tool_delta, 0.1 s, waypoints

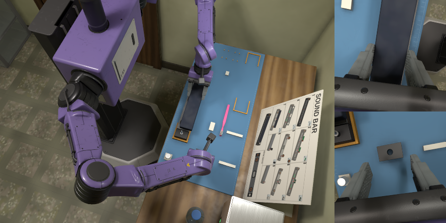R 105 1069 315, 13 92 37, 95 0 -32, 68. L 101 1080 597, -12 92 -38, -95 0 31, 54. Base. Camera 1160, -2 90 43, 100 2 0

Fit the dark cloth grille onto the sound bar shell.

R500501500 L494511507500500501490 B500500500
